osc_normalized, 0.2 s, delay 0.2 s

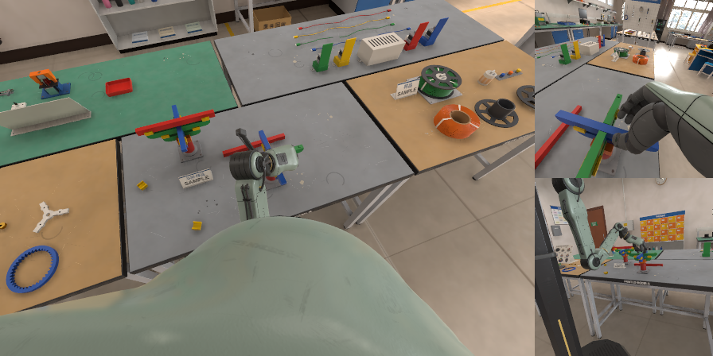R 559 60 197, 41 21 -89, 46 -89 0, 31, tips 20 31 149, 31 81 150, 8 81 150, -13 48 80. Base. Head 10 60. Camera 96 12 870, 49 9 -87, 17 -98 0

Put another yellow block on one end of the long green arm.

[-0.010, 0.000, 0.016, 0.000, 0.000, 0.000, 0.46, 0.000, 0.000, 0.000, 0.000, 0.000, 0.000, 0.000, 0.000, 0.000, 0.000, 0.000, 0.000, 0.000, 0.000, 0.000, 0.000, 0.000]
